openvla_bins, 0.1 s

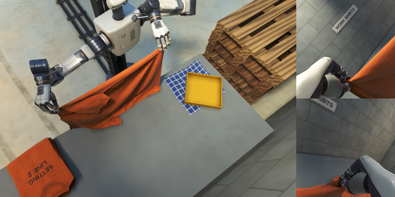R -449 59 888, 27 73 63, -6 66 -74, 0, tips 15 45 124, 24 49 125, 4 51 128, -13 47 122, -27 49 110. L 71 -268 966, 27 73 63, -19 -60 78, 0, tips 15 -39 125, 21 -54 126, 4 -52 126, -13 -47 121, -28 -49 110. Base. Camera 2006, 2 -40 -91

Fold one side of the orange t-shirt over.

128 128 128 128 128 128 0 128 128 128 128 128 128 128 128 128 128 128 128 128 128 128 128 128 128 128 128 128 0 128 128 128 128 128 128 128 128 128 128 128 128 128 128 128 128 128 128
